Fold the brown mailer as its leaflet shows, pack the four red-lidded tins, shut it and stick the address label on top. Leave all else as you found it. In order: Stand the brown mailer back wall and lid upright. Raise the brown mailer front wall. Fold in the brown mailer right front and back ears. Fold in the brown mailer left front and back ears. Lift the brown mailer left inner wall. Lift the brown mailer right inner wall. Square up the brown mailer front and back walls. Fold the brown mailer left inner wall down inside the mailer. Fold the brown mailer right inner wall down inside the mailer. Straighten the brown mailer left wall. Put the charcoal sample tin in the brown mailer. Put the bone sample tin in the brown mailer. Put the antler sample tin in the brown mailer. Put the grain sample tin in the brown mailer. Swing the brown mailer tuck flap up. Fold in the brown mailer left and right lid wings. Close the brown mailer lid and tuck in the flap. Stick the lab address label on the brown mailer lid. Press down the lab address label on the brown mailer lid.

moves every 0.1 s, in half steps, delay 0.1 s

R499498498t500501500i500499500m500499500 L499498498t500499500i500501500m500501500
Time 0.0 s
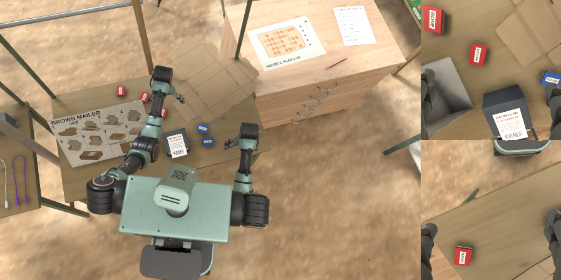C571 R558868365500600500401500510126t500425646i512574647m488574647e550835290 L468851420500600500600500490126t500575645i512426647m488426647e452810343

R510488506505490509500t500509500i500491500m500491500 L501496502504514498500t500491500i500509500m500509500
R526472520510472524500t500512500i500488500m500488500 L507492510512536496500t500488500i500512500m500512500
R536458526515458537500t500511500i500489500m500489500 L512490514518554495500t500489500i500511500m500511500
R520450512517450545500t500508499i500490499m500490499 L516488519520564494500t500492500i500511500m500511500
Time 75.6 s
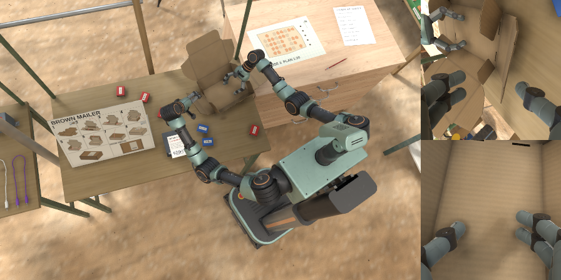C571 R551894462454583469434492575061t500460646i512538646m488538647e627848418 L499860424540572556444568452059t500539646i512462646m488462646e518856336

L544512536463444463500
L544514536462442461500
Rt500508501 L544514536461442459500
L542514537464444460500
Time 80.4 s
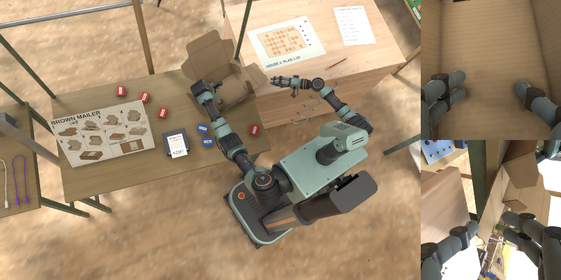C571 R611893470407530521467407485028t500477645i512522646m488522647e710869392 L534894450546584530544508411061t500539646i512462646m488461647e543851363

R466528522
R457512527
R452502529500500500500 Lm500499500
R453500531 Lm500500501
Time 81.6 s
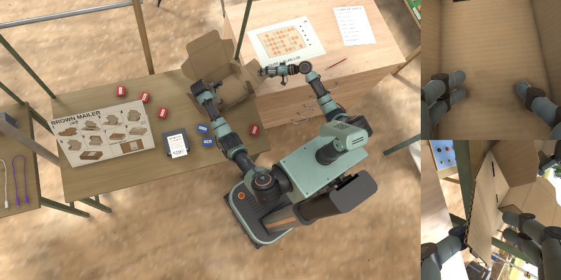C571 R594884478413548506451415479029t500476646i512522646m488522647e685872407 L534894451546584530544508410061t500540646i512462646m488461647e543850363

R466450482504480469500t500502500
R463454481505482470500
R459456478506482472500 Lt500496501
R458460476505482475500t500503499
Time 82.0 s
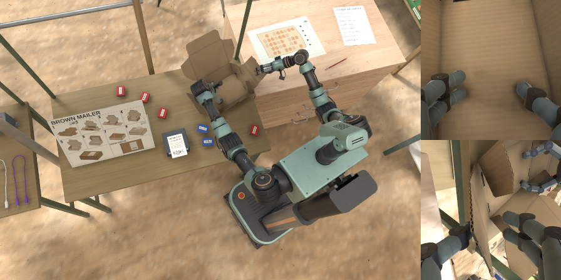C571 R587874474426567496437429468029t500476646i512522646m488522647e667868415 L534894451546584530544508411061t500540645i512462646m488462646e543851363

R455468474505484479500
R453474470506488481500
R452478469507488483500 Lt500495501m500501501
R450482469507488483500
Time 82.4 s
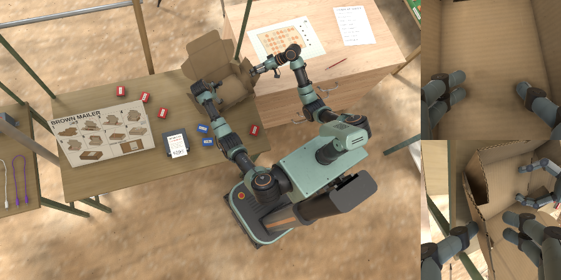C571 R578868468437577492432440458028t500477645i512522646m488522647e650865415 L534894451546584530544508410061t500540645i512462646m488461646e543851363

R450488469506488486500
R450490469505490488500
R467496481503494492500
R487500493 Lm500502500
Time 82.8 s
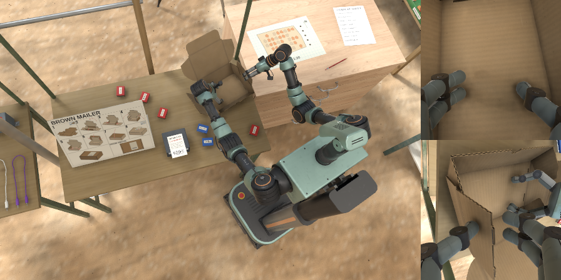C571 R569866462444583491430448452028t500477645i512522646m488522647e637862412 L534894450546583530544508411061t500540646i512462646m488461647e543851363

R520508517497502506500
R548514536494506514500 Lt500495501
R564524546491510518500
R563530544490510521500
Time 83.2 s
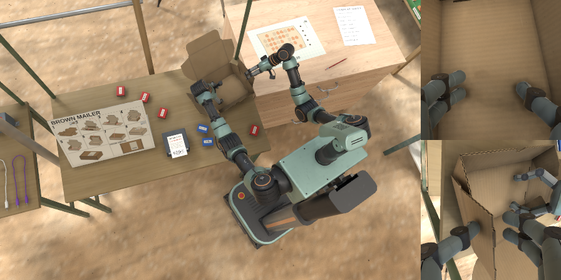C571 R577868467438578491432441456027t500478645i512522646m488522647e649864415 L534894450546584530544508410061t500540646i512462646m488461647e543851363

R560538541490510523500
R557542540491510525500
R558536538492508520500t500499500
R560522534494504514500 Lt500494500
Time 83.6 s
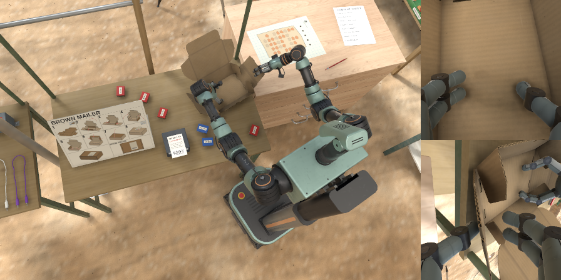C571 R589875475426567490440428464027t500478645i512522646m488522647e669867417 L534894450546584530544508410061t500540646i512462646m488461647e543851363

R562512533496502509500 Lm500503500
R560508532498500505500
R538506521499500503500
R514502509
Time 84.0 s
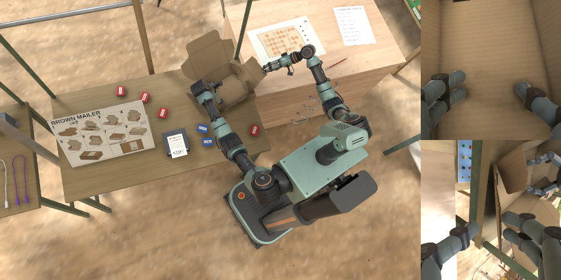C571 R600876480423563490444425466028t500477645i512522646m488522647e679864419 L534894450546584530544508410061t500539645i512462646m488461647e543851363

hold
R496500500 Lm500504500
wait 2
R498500501
R497500499
R499500498
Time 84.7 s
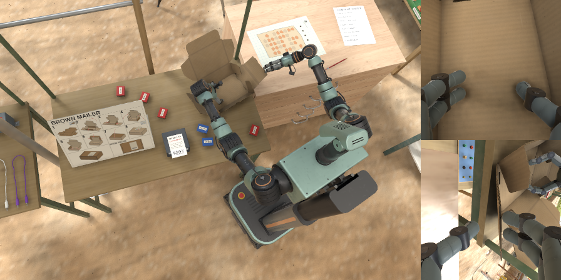C571 R601876480423562490444425466028t500477645i512522646m488522647e681864419 L534894450546584530544508410061t500539645i512462646m488461647e543851363

hold
R498500501 Lm500505500
hold
R500486504497502499500t500492500i500508500m500508500
R506456511491506496500t500484500i500516500m500516500
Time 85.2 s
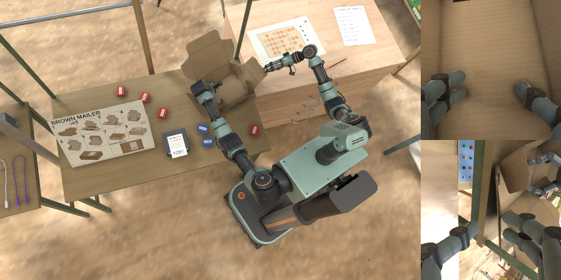C571 R601876480423563490444425466028t500477645i512522647m488522647e681864420 L534894450546584530544508410061t500539645i512462646m488461647e543851363

R500444513481518490500t500477500i500523500m500523499
R485460510465532480500t500474500i500527500m500526499
R471486504451544476500t500472500i500528500m500528500 Lt500493501
R465494502445548472500t500472500i500526500m500528500
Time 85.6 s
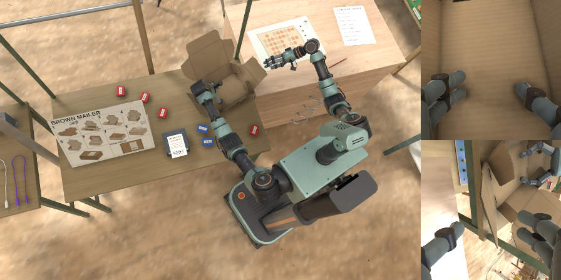C571 R601868482427568490433426489080t500451646i512548647m488548647e675860424 L534894450546584530544508410061t500539645i512462646m488461647e543851363

R464498501445550472500t500481501i500520500m500517501 Lm500506500
R462498501445550472500t500490500i500512499m500512499
R463500503447550471500t500494499i500506499
R463498503447548471500t500497499 Lt500493500
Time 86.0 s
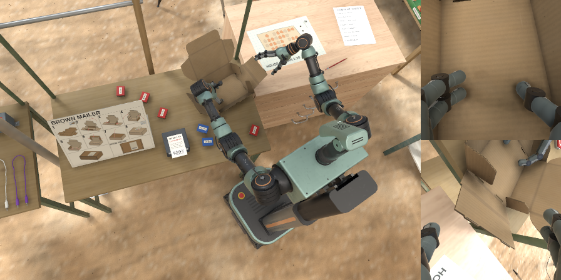C571 R594867482437576486426446540126t500427646i512572647m488572647e661856427 L534894450546584530544508410060t500539646i512462646m488462647e543851363

R463500503448548473500 Lm500505499
R461502502448548473500m500501500
R452512498451544476500
R435530491463534481500 Lm500503500
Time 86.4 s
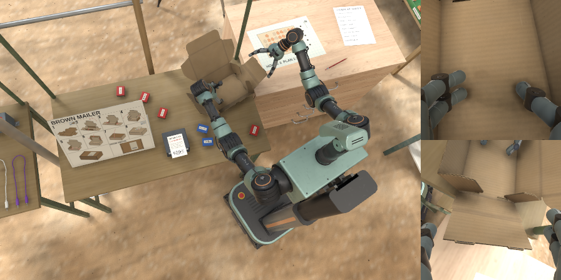C571 R588867482444580478437477574126t500424645i512574647m488574647e652851430 L534894450546584530544508410059t500539646i512462646m488464646e543851363

R435538488476522488500 Lm500502500
R461526493490510494500
hold
Lm500501501
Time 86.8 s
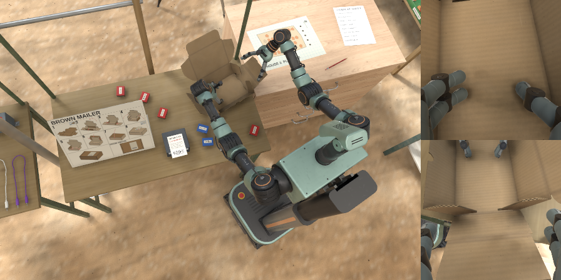C571 R577873480448581471449498586126t500424645i512574646m488574647e643847429 L534894450546583530544508410059t500539645i512462646m488464646e543851363

R501500502500500500500
Rt500493496i500508496m500507496 Lm500500501
Rt500484490i500516490m500516490
Rt500476483i500524485m500524485
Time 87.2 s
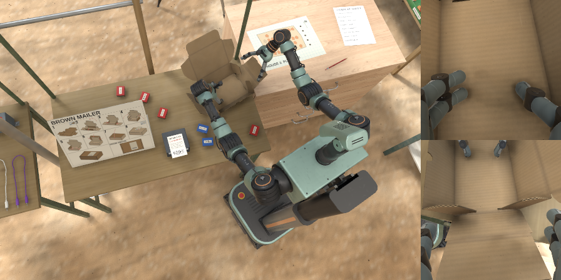C571 R577873480448581472449498586126t500423645i512575646m488575646e643847429 L534894450546584530544508410059t500539645i512462646m488464646e543851363

Rt500479483i500522485m500522485 Lm500499501
Rt500488489 Lt500494500
Rm500507495 Lm500498501
hold
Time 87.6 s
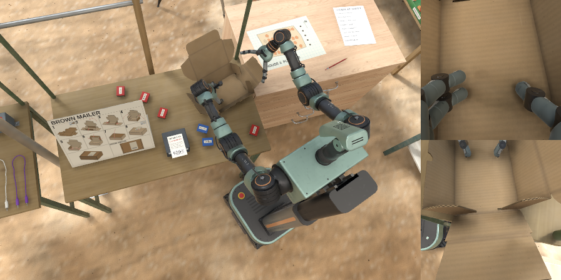C571 R577873480448581472449498586126t500399627i512600630m488599631e643847429 L534894450546584530544508410059t500539645i512462646m488464646e543851363

hold
Lm500497501
R490516498
R477542490 Lt500495501
R467564484 Lm500496501
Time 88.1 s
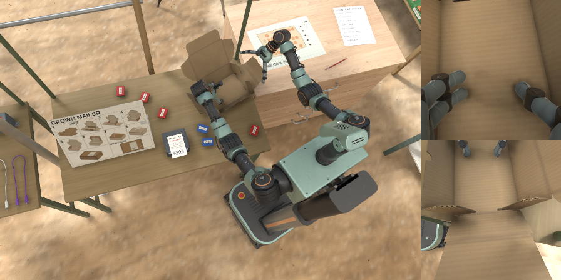C571 R576874480448581472449498586126t500398626i512601630m488603629e643847429 L534894450546584530544508411059t500539645i512462646m488464646e543851363

R469570484
R477566487
R482566491 Lm500495501
R485560492
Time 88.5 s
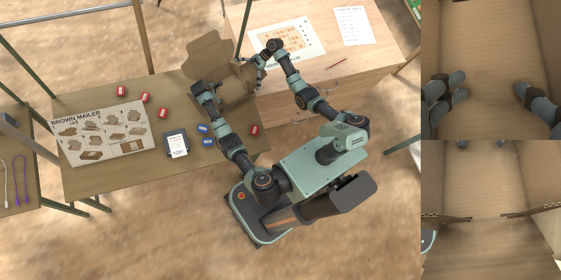C571 R571888476448581471449498586126t500398626i512601630m488603629e640850425 L534894450546584530544508410059t500539646i512462646m488464647e543851363

R485550492
R485536492 Lm500494500
R479522490
R476512488
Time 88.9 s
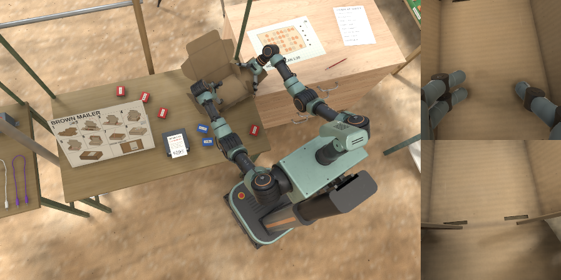C571 R568897474448581471449498586126t500398626i512601630m488603629e638852423 L534894450546584530544508410060t500539646i512462646m488462646e543851363

R472504485 Lm500495501
R477502487 Lt500496500m500496501
Lm500497501
hold
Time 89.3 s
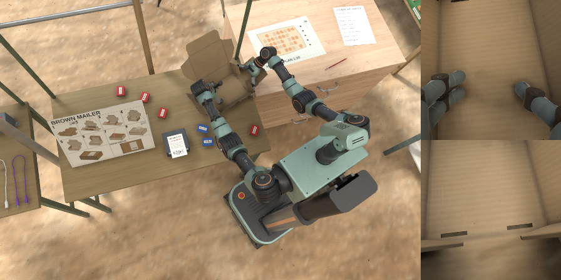C571 R565898473448581472450497587126t500398625i512602628m488603629e637852422 L534894450546584529544508410061t500539645i512462646m488460646e543851363

Lt500496501m500498501
hold
R488494490496498500500i500491505m500491505 Lm500499501
R491484487488498504500i500486508m500486508
R494478485485498506500i500487509m500488507 Lt500496501m500499501
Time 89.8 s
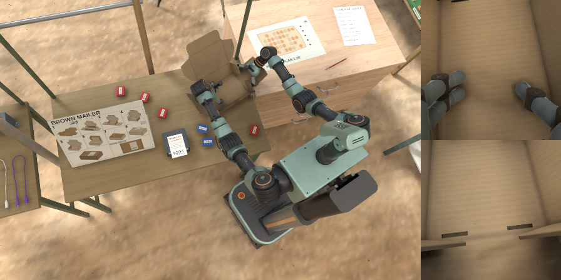C571 R565896473446579470451499587126t500398625i512598632m488595634e638852422 L534894450546584530544508410061t500539645i512462646m488461647e543851363

R494482485487496505500i500501500m500489508 Lm500499501
R494488489492496502500t500502502i500498501m500499500 Lm500500501
Rt500507506i500492505m500497501
Rt500512508i500486508m500493502
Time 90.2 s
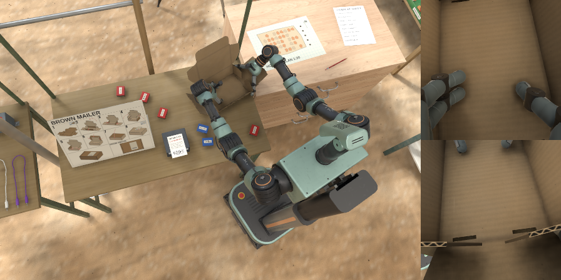C571 R566894471444575465450504587126t500399627i512596632m488588638e638852423 L534894451546584530544508410061t500539645i512462646m488461647e543851363

Rt500514509i500486508m500491504
R491496496t500513509i500485508m500491505
Rt500510507m500491505 Lm500501500
Rt500508505i500489505m500491504
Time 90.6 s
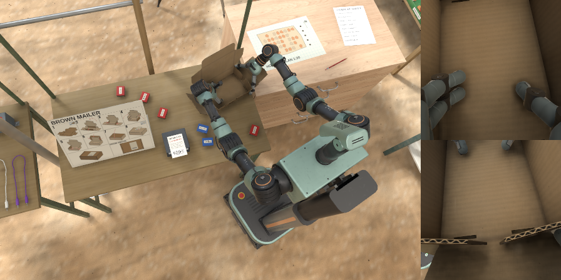C571 R566893471444575465450504586126t500409634i512588637m488582640e638851424 L534894450546584530544508410061t500539645i512462646m488461647e543851363

Rt500508505i500490505m500491504
Ri500490505
Lm500502500
Rt500505503i500490506m500491504
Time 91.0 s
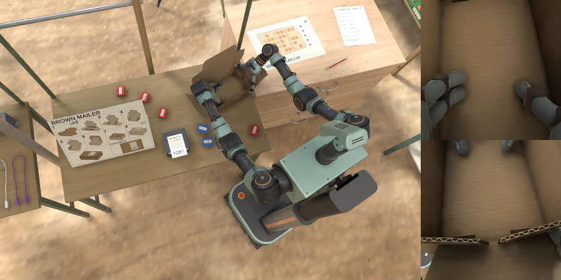C571 R566893471444575465450503586126t500414637i512585638m488579642e638851424 L534894451546584530544508410061t500539645i512462646m488461647e543851363

Rt500505503i500489506m500491504
Rt500510505i500484508m500486506
Rt500510506i500484508m500486506 Lm500503500
hold
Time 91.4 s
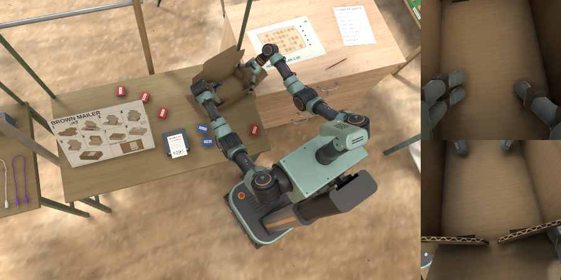C571 R566893472444575465450503587126t500416638i512584640m488576644e638851424 L534894451546584530544508410061t500539645i512462646m488461647e543851363

Rt500509505i500484508m500486505
Rt500510505i500483508m500486505
Ri500482508 Lm500504500
Rt500509505m500488505
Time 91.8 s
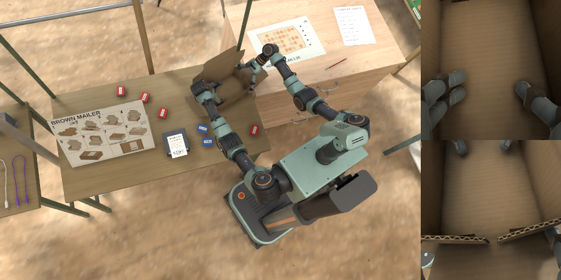C571 R566893472444575466451503587126t500416639i512584641m488574645e638851424 L534894451546584530544508410061t500539645i512462646m488461647e543851363

Rt500507504i500484507m500490504
Rt500506504i500485507
Rt500505503i500486506m500492503 Lt500494500i500503500m500505499
Rt500504502i500487506m500493502 L502516499i500505500m500506500
Rt500503501i500489505m500495501 L502498499t500495500m500505500
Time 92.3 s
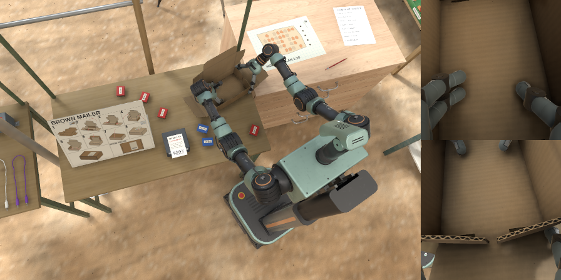C571 R566893472444575466451503587126t500415639i512584641m488574646e638851424 L534894450546584529544508410059t500539645i512464647m488462646e543851363

Rt500502501i500490505m500497501 L500472500t500495500i500505500m500505500
L502440499504496500500t500495500m500505500
Rt500504503m500497502 L504406495509482495500t500491498i500507499m500506499
Ri500491504 L509392491514470493500t500498500i500501500m500502500
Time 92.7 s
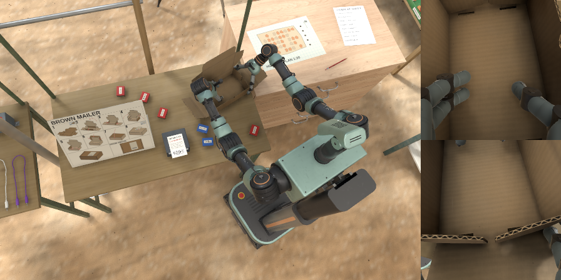C571 R564893471444575465450503586126t500413638i512583642m488573646e638852423 L533883451545583534548510413046t500532645i512469646m488468646e545853362

Rt500505503i500490505 L490402480525488505500m500501500
Rt500504502i500491504m500497501 L466420468536518522500
Rt500503502i500492504m500499500 L444440462543540534500
Rt500502501i500493503m500501499 L439458460541548540500
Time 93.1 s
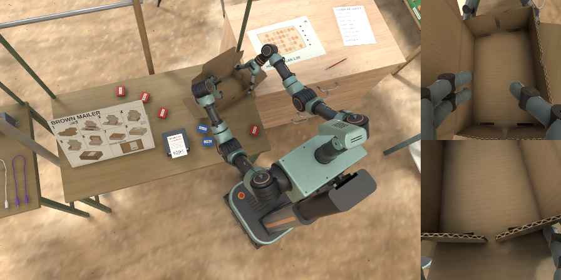C571 R564893471444575465450502586126t500414638i512583642m488573647e638852423 L530867447539578549545530416045t500532645i512469646m488469646e544857358

Rt500502501i500494503m500502499 L439466460542550541500
Rt500502501 L441470461542552541500
Rt500501501i500495503 L435476457539552541500
Rm500502500 L427484455538556539500
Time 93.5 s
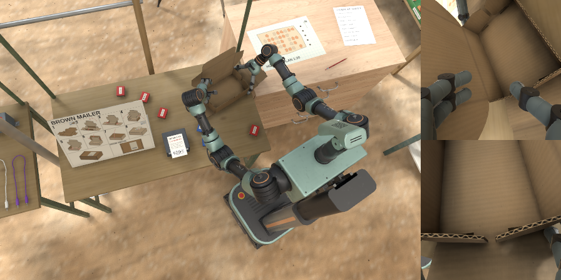C571 R564893471444575465450503586126t500413638i512583642m488574646e638852423 L517860439536573558501562422046t500532645i512469647m488469646e535859350

Rm500503499 L416502447534560534500
Ri500494503 L406518441533564533500
L400534437529564530500
L401544439526562529500
